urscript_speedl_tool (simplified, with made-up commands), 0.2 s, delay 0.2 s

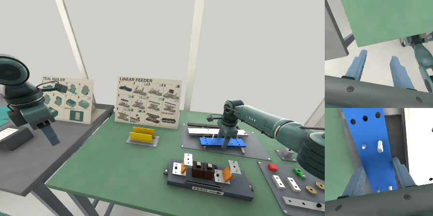R 307 482 459, 0 100 0, 5 0 100, 50. L -346 279 285, 0 100 1, 80 1 -60, 45. Base. Head 11 31. Camera 512, 0 52 86, 100 0 0

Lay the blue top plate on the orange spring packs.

right: speedl(in_tool([0.004, -0.008, -0.094, 0.00, 0.00, 0.00]), a=5)
right: rq_move(165)
left: speedl(in_tool([0.000, 0.000, 0.000, 0.00, 0.00, 0.00]), a=5)
left: rq_move(150)
set_base([0.000, 0.000, 0.00])
set_head([0.00, 0.00])
